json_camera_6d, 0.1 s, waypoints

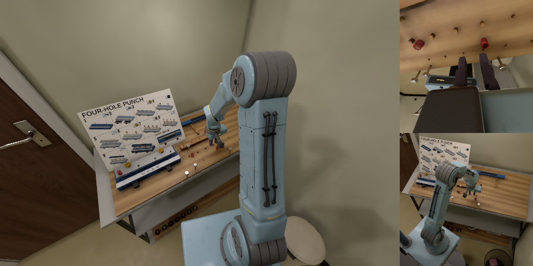R 62 53 738, 0 71 70, 85 -37 37, 22. Head -12 45. Camera 642, 0 -71 -71
{"arm": {"position": [0.062, 0.053, 0.738], "rotation": [-0.520, -0.599, 0.608, 0.854, -0.365, 0.370], "gripper": 0.022}, "head": [-0.203, 0.786]}

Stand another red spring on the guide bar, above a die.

{"arm": {"position": [0.078, 0.051, 0.746], "rotation": [-0.520, -0.599, 0.609, 0.854, -0.368, 0.368], "gripper": 0.022}, "head": [-0.188, 0.791]}
